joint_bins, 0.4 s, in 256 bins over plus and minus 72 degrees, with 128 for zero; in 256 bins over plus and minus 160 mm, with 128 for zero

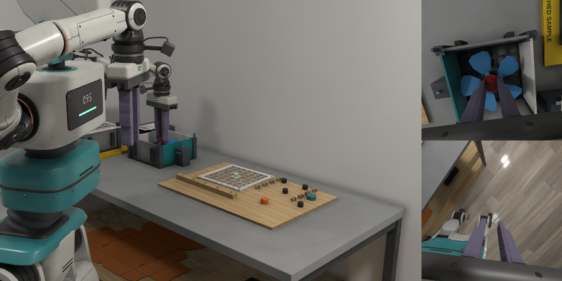R joints 137 44 -99 113 -49 100 -111, 330 -175 1189, 0 0 -100, 0 -100 0, 26. L joints 82 124 -92 84 -85 82 -161, 112 716 936, 0 0 -100, -85 52 0, 25. Torso joints 390. Base. Camera 761 -1284 1521, -21 94 -27, 97 23 2

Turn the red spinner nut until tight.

128 128 128 128 128 128 128 52 128 128 128 128 128 128 128 72 128 128 128 128
